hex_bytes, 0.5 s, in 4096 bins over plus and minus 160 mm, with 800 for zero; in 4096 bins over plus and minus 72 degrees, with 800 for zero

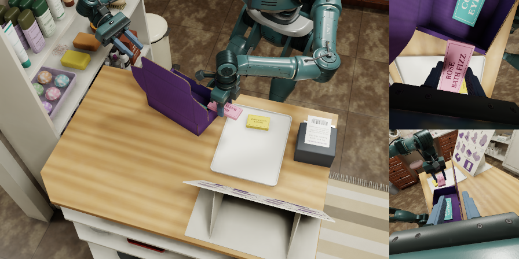R -233 960 993, 71 42 -57, -62 -1 -78, 35. L 52 1128 882, -1 100 0, 53 1 85, 45. Base. Camera 2051, -4 82 58, 100 4 0

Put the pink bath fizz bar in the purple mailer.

800800800800800800AF2D358678637F68048B5A8A800800800
